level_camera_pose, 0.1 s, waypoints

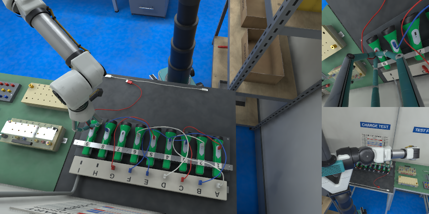R -289 705 245, -18 98 0, 36 7 -93, 0, tips 0 -5 199, 6 3 199, -7 5 200. Base. Camera 1594, 0 91 42, 100 0 0
R428676311482598500536507407000t500500500i500500500m500500500 B500500500

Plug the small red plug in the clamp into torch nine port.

R428679312486599500537506407003t500511496i487493495m515490494
